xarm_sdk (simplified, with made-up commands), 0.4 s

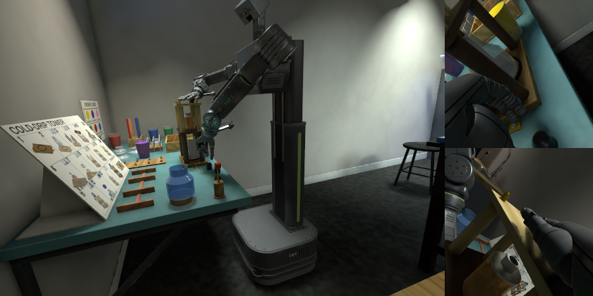R 418 -11 990, 27 36 -89, 48 75 45, 25, tips 47 88 62, 23 121 81, 4 129 86, -15 122 82, -33 103 71. L 400 185 801, 0 -1 -100, -25 97 -1, 38, tips 12 -14 104, 19 -64 105, 6 -65 105, -9 -34 55, -18 -33 50. Base. Camera 569 1002 1032, -27 -93 -24, -95 29 -7
right.set_servo_cartesian([418.0, -11.4, 990.0, 153.1, 1.5, 146.4])
right.set_gripper_position(262)
right.move_thumb(47.0, 87.5, 62.0)
right.move_index(22.9, 121.1, 81.1)
right.move_middle(4.0, 128.8, 85.6)
right.move_ring(-14.5, 121.9, 81.7)
right.move_little(-33.3, 103.0, 71.1)
left.set_servo_cartesian([400.1, 185.2, 800.6, -179.5, 0.0, -165.5])
left.set_gripper_position(402)
left.move_thumb(12.0, -13.8, 104.5)
left.move_index(19.3, -64.3, 105.3)
left.move_middle(5.6, -64.7, 105.2)
left.move_ring(-8.6, -34.0, 55.4)
left.move_little(-17.6, -33.1, 49.7)
base.move(0.0, 0.0, 0.0)

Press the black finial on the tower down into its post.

right.set_servo_cartesian([420.5, -10.7, 992.5, 152.0, 0.3, 146.2])
right.move_thumb(47.0, 87.4, 62.7)
right.move_index(23.1, 122.2, 80.1)
right.move_middle(3.9, 129.3, 85.2)
right.move_ring(-14.5, 121.9, 81.6)
left.set_servo_cartesian([402.2, 186.0, 790.5, -180.0, -0.1, -165.5])
left.set_gripper_position(406)
left.move_thumb(12.1, -13.7, 104.5)
left.move_index(19.1, -65.2, 105.2)
left.move_middle(5.5, -65.4, 104.9)
left.move_ring(-8.7, -34.3, 54.5)
left.move_little(-17.4, -33.1, 49.8)
base.move(0.0, 0.2, 0.0)
